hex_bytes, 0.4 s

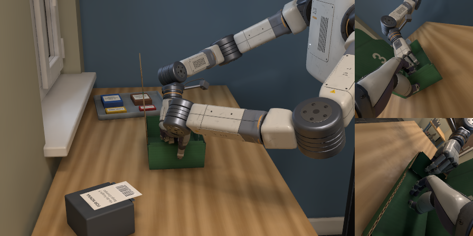R -5 562 1289, -7 100 -1, 10 0 -100, 16, tips 15 33 123, 23 61 124, 6 65 125, -10 40 65, -21 39 59. L 4 528 1165, -3 96 27, 10 28 -96, 18, tips 15 -30 123, 23 -63 124, 6 -63 123, -10 -41 60, -22 -40 54. Base. Camera 579, 0 35 94, 100 0 0

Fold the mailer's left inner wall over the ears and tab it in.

800800800800800800C698008008008008008008008008008008008008008008007F882C805800800800FD280E7B97E78038417EE7F48427E78017F57EE7FA8007E9800800800
